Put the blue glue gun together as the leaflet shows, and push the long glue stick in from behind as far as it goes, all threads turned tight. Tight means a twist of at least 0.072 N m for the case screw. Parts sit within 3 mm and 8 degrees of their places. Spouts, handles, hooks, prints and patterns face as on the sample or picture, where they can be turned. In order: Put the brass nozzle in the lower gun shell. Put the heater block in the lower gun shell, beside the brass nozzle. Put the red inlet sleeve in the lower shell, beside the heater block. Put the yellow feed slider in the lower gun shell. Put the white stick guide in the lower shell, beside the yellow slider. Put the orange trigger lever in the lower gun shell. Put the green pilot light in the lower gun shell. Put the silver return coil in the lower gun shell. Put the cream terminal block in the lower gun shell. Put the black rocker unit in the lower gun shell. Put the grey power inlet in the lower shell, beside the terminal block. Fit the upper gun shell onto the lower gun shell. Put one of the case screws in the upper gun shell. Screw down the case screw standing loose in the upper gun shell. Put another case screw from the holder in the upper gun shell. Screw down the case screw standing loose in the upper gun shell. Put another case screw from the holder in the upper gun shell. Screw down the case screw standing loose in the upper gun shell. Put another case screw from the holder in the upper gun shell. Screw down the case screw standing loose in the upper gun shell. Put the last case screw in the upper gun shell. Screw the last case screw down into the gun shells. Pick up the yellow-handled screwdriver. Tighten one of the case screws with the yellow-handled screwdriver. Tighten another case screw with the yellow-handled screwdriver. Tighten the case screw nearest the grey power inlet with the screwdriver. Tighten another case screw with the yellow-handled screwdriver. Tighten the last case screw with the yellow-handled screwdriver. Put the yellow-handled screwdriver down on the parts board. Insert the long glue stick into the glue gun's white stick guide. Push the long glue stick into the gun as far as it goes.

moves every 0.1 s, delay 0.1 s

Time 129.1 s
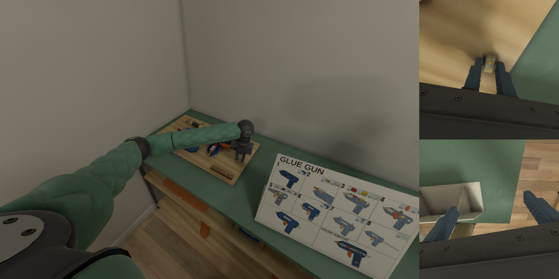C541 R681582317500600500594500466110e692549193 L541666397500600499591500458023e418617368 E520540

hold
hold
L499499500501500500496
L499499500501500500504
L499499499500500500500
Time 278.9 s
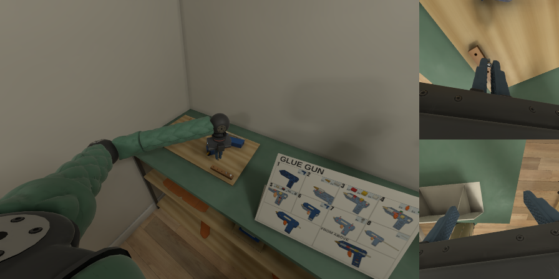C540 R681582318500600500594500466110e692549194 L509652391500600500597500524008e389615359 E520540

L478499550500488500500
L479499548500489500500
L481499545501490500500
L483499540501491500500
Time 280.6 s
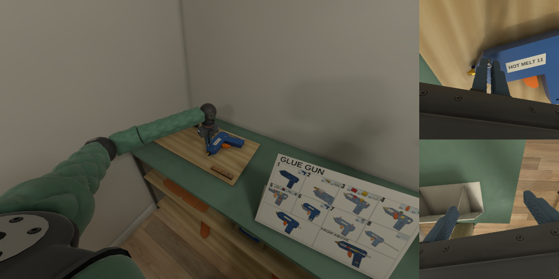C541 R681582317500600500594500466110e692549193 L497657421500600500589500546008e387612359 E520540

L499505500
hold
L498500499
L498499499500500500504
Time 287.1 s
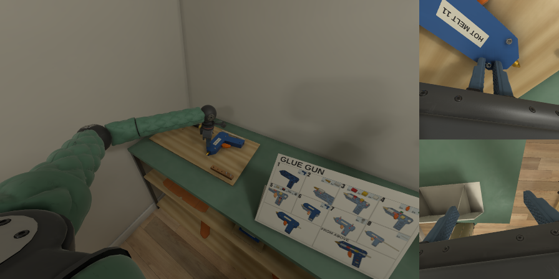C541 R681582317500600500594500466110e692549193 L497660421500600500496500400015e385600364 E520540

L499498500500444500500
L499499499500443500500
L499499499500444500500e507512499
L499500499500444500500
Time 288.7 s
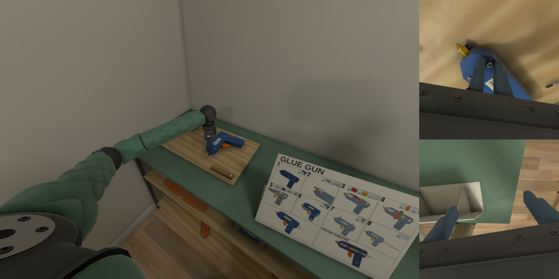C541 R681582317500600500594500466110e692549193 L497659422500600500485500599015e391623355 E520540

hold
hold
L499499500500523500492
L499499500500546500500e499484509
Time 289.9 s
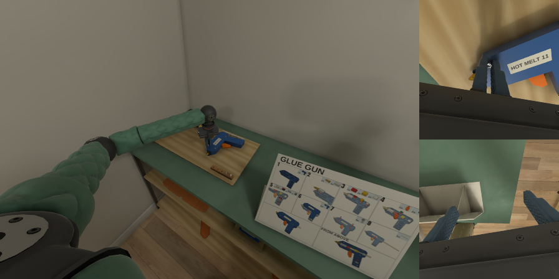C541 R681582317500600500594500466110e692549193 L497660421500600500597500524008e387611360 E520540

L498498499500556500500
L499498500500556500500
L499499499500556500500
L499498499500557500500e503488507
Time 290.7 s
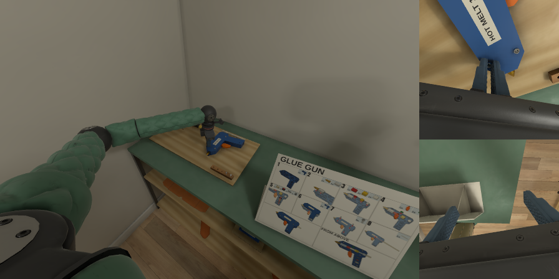C541 R681582317500600500594500466110e692549193 L497660421500600500515500401008e385600363 E520540

L498499499500556500500e504490506
L498498499500556500500
L499499500500557500500
L499499499500557500500
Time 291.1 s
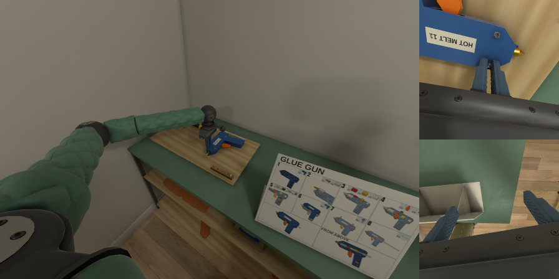C541 R681582317500600500594500466110e692549193 L497660421500600500437500422008e384596365 E520540

L499499499500556500500e505491505
L499499499500556500500
L499499500500556500500
L499499500500557500500
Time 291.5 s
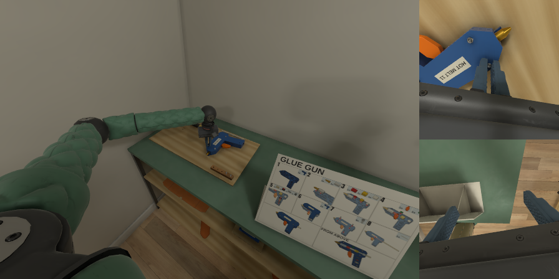C541 R681582317500600500594500466110e692549193 L497660421500600500400500495008e384592366 E520540

L499499499500556500500
L499499499500548500507e506494505
L499499499500509500500
L499499499500468500500
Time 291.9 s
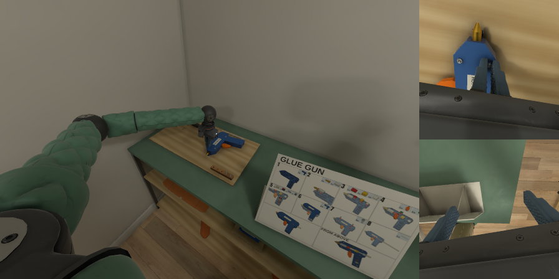C541 R681582317500600500594500466110e692549193 L497660421500600500427500568008e384589367 E520540

L499498500500448500500
L499498500500444500500e506509500
L499498499500443500500
L499499499500444500500
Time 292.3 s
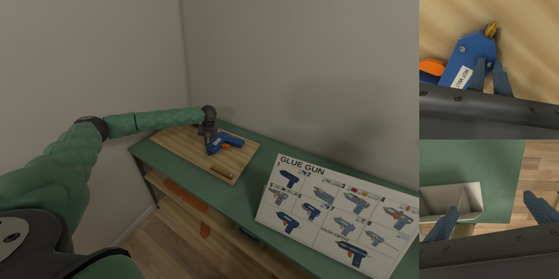C541 R681582317500600500594500466110e692549193 L497660422500600500401500512015e384591366 E520540

L499499499500443500500
L499499500500444500500e506509500
L498499499500443500500
L498498500501443500500
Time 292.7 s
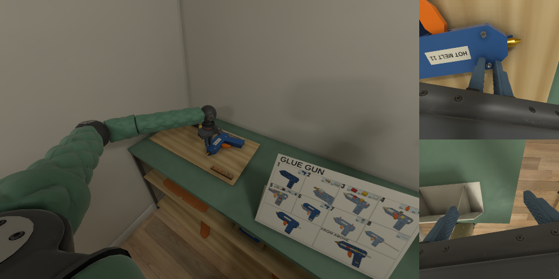C541 R681582317500600500594500466110e692549193 L497660421500600500424500435015e384595365 E520540

L499499499500443500500
L499500499500443500500e507511500
L499499500500444500500
L499499500500443500500
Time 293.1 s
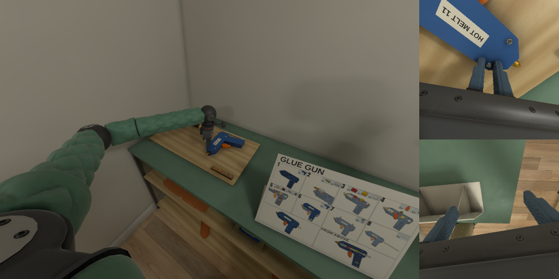C541 R681582317500600500594500466110e692549193 L497660421500600500496500400015e384599364 E520540

L499499499500443500500
L499498499500444500500e507512498
L499499499500443500500
L499498500500444500500
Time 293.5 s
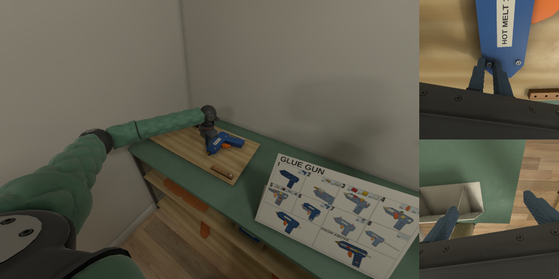C541 R681582317500600500594500466110e692549193 L497660421500600500572500431015e385604362 E520540

L499500499500444500500e508514498
L499499499500443500500
L499499499500444500500
L499499499500445500500
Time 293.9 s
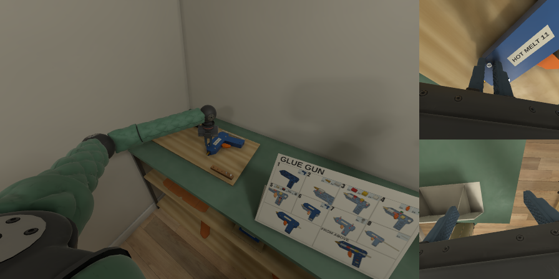C541 R681582317500600500594500466110e692549193 L497660421500600500600500508015e386609360 E520540

L498499499500444500500e509514497
L499499500501443500500
L499499500501444500500
L499499499500443500500e511517496
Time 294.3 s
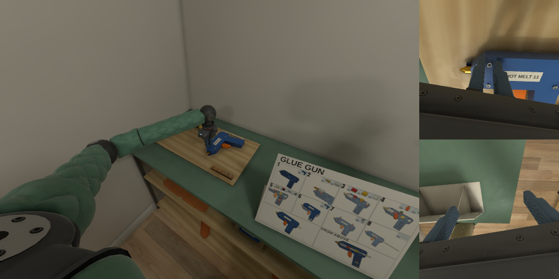C541 R681582317500600500594500466110e692549193 L497660421500600500562500578015e388615358 E520540

L499499499500444500500
L499499500500448500500
L499499499500468500500
L498499499500488500500
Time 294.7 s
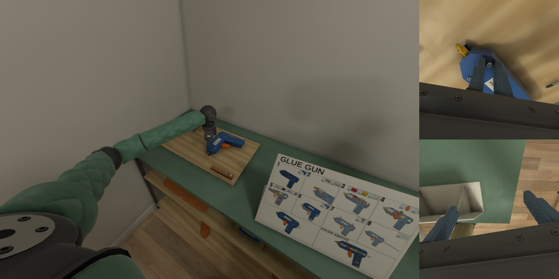C541 R681582317500600500594500466110e692549193 L497660421500600500485500599015e391623355 E520540

hold
hold
L499498500500523500492e502491507
L499498500500546500500
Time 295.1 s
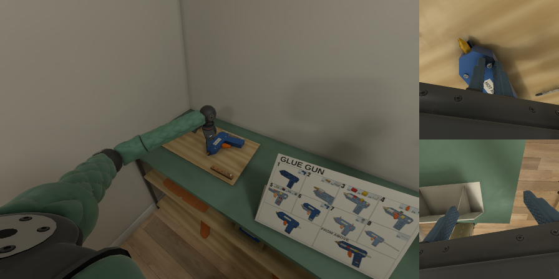C541 R681582317500600500594500466110e692549193 L497660421500600500475500597015e391624355 E520540

L499498500501555500500
L499499499500556499500e499484508
L499499499500557500500
L499499499500556500497
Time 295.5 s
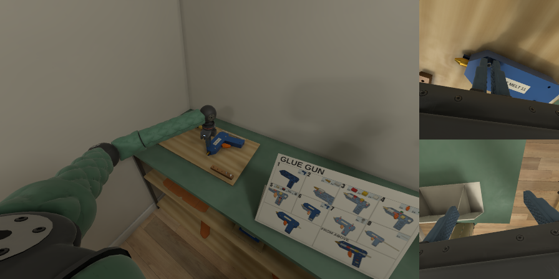C541 R681582317500600500594500466110e692549193 L497660421500600500547500588008e388617358 E520540

L499499499500558500500
L498499500500557500500e501486508
L498499499500557500500
L498499499500557500500
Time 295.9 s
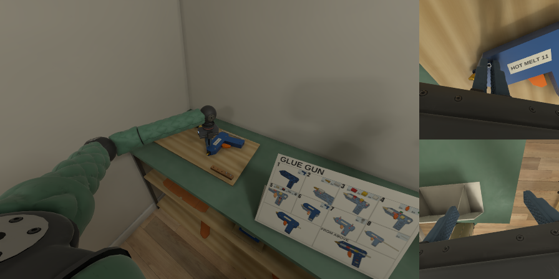C541 R681582317500600500594500466110e692549193 L497660421500600500597500525008e387610360 E520540

L499499499499556500500
L499499500499555500500e504488508
L499499500500556500500
L499499500500556500500
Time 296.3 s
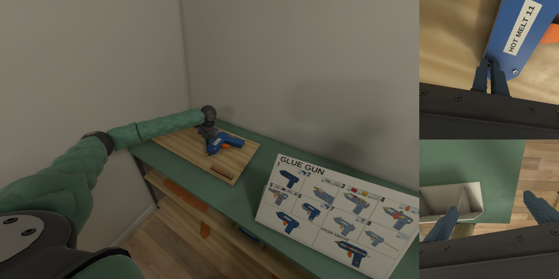C541 R681582318500600500594500466110e692549193 L497660421500600500583500444008e385605362 E520540

L499499499500557500500
L499499499500557500500e504490506
L499499499500556500500
L499499499500557499500
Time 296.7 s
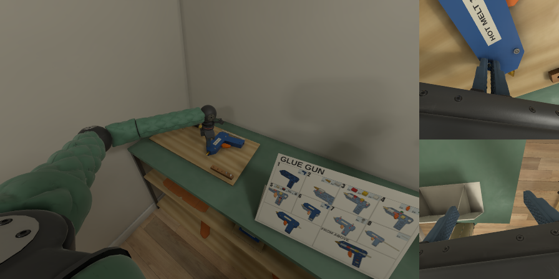C541 R681582318500600500594500466110e692549193 L497660421499600500515500401008e385600364 E520540

L499499499500556500500
L498499500500556500500e505490506
L499499500500557500500
L498499500500556500500
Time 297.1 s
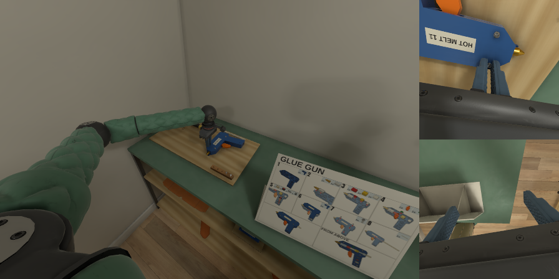C541 R681582317500600500594500466110e692549193 L497660421500600500436500423008e384595365 E520540

L499499499500557500500
L499499499500556500500
L499499499500556500500e506493505
L499499499500557500500
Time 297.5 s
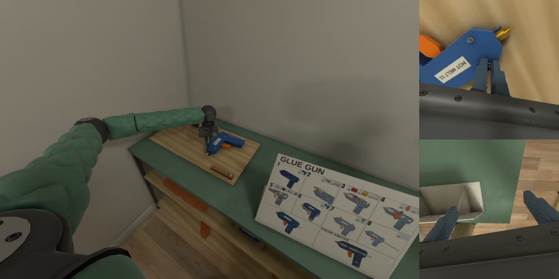C541 R681582317500600500594500466110e692549193 L497660421500600500400500495008e384592366 E520540

L499499499500556500500
L499499499500548500507e506494505
L499499499500511500500
L499499499500469500500
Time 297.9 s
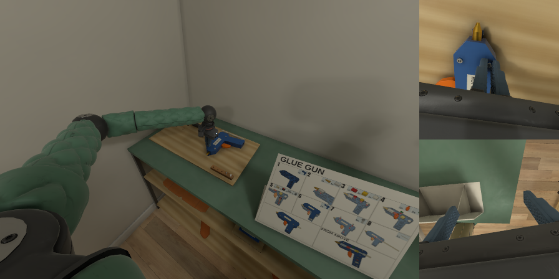C541 R681582317500600500594500466110e692549193 L497660421500600500426500568008e384588367 E520540

L499499500500448500500
L499499500500443500500e506510500
L499499499500444500500
L499499499500444500500
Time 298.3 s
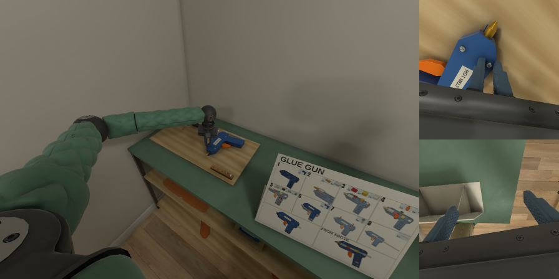C541 R681582317500600500594500466110e692549193 L497660421500600500401500512015e384591366 E520540

L499499499500444500500e507510500
L499498500500443500500
L499498500500443500500
L498499499500443500500
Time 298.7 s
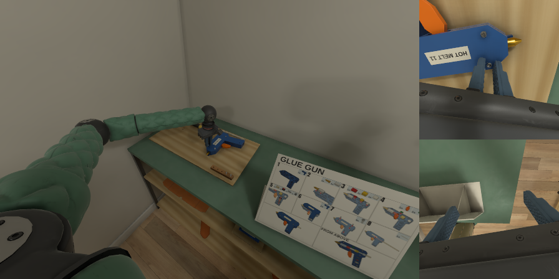C541 R681582317500600500594500466110e692549193 L497660421500600500423500436015e384595365 E520540

L498499499501443500500e505510499
L499500499500443500500
L499498500500443500500
L499499500500444500500
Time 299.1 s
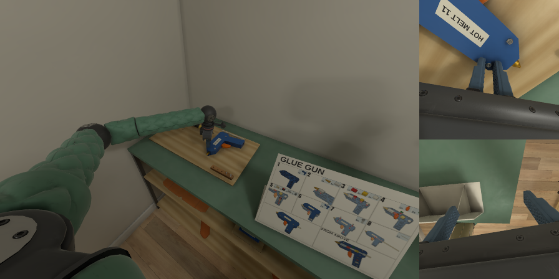C541 R681582317500600500594500466110e692549193 L497660421500600500497500400015e384599364 E520540

L499499499500444500500e507511499
L499499499500443500500
L499499499500444500500
L499499499500443500500
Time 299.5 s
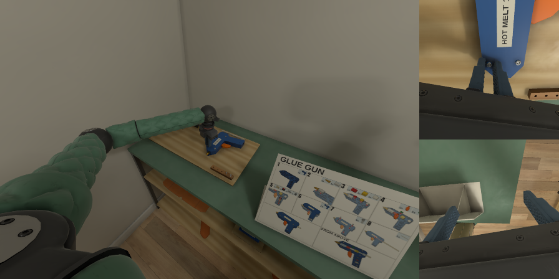C541 R681582317500600500594500466110e692549193 L497660421500600500572500430015e385603362 E520540

L499499499500444500500e508513498
L499499500500444500500
L499499500501444500500
L499499499500444500500e509515497
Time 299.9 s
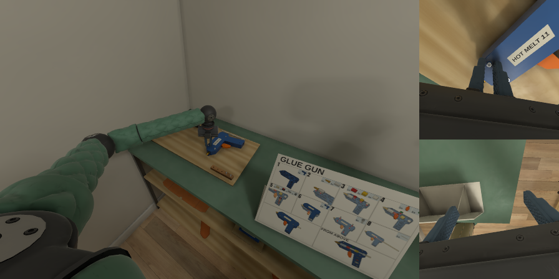C541 R681582317500600500594500466110e692549193 L497660421500600499600500507015e386609360 E520540

L499499499500444500500
L499499500500442500500
L499499499500444500500e510516497
L498498500500444500500
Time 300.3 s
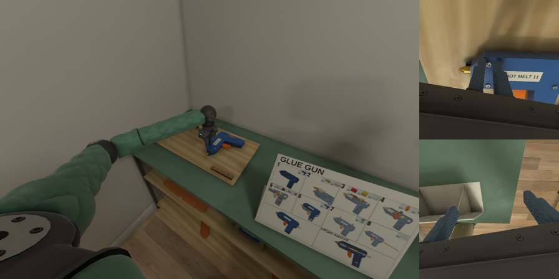C541 R681582317500600500594500466110e692549193 L497660421500600500562500578015e388615358 E520540

L499499499500444500500
L499499499500447500500e512517495
L499499499501467500500
hold
